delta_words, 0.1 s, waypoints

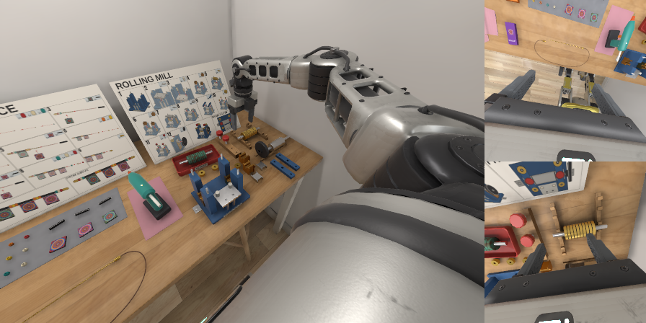R 2 374 586, -1 100 0, 75 0 66, 80. L -353 112 18, 0 100 0, 76 0 64, 110. Base. Head -40 46. Camera 464, 0 72 69, 100 0 0

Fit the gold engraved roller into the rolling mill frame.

R right 25 down 11 away 19 tipaway 1 ccw 2 L right 0 B500500500
